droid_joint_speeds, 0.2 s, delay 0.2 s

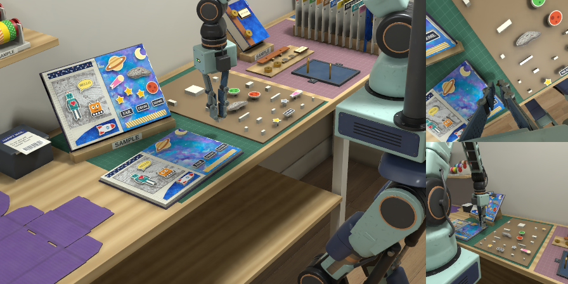R joints -20 31 3 113 -3 37 46, 442 175 78, -1 0 -100, -35 -94 1, 14. Torso joints 354. Base. Camera -633 1444 917, 57 -66 -49, -77 -63 -4

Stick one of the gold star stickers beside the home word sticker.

[-0.38, 0.19, 0.03, -0.23, -0.05, 0.04, 0.28, 0.90, 0.000, 0.000, 0.000, 0.00]
